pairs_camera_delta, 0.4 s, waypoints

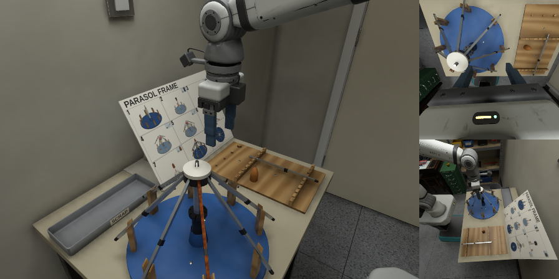R 24 -17 570, -1 86 51, 50 -44 74, 76. Base. Camera 537, 1 -86 -50

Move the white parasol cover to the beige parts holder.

position x=-44 y=+31 z=-56 rotation rx=+0.0 ry=+3.9 rz=+2.4 | base forward=+0 left=+0 turn_left=+0.0
